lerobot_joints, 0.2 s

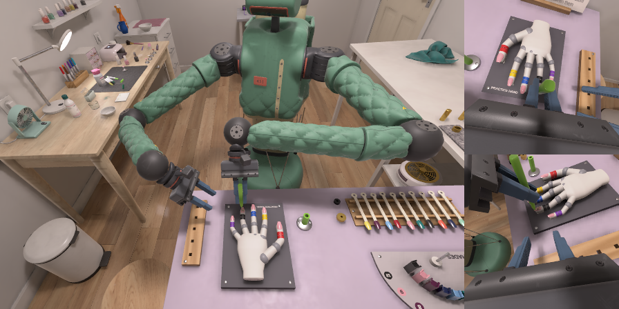R joints 70 42 -61 99 -72 74 -45, 799 -87 72, -7 70 -71, 99 11 0, 45. L joints 91 29 -87 113 -127 98 95, 785 14 89, 61 16 -78, 25 -97 0, 12. Torso joints 451. Base. Camera 1156 131 675, -67 -24 -71, -27 96 -7
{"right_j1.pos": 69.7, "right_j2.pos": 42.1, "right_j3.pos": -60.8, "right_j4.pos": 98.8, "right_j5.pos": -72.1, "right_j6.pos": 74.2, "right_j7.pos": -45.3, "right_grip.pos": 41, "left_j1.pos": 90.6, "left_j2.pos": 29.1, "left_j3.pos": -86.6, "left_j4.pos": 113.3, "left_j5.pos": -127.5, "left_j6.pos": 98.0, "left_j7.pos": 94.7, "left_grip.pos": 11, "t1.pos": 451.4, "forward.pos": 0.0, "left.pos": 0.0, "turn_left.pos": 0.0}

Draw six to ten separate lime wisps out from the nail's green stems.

{"right_j1.pos": 69.7, "right_j2.pos": 42.1, "right_j3.pos": -60.8, "right_j4.pos": 98.8, "right_j5.pos": -72.1, "right_j6.pos": 74.2, "right_j7.pos": -45.3, "right_grip.pos": 41, "left_j1.pos": 90.9, "left_j2.pos": 28.9, "left_j3.pos": -86.3, "left_j4.pos": 113.1, "left_j5.pos": -127.1, "left_j6.pos": 98.3, "left_j7.pos": 94.6, "left_grip.pos": 0, "t1.pos": 451.3, "forward.pos": 0.0, "left.pos": 0.0, "turn_left.pos": 0.0}
